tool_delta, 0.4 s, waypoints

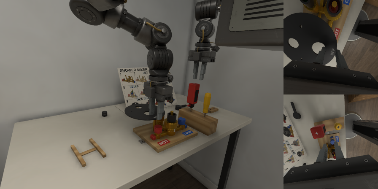R 274 116 716, 0 100 -1, 62 -1 -79, 23. L 64 240 540, 0 100 0, 60 0 -80, 33. Base. Camera 386, 1 29 96, 100 -4 0

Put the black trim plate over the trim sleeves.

R500500500 L598520477501500504492 B500500500
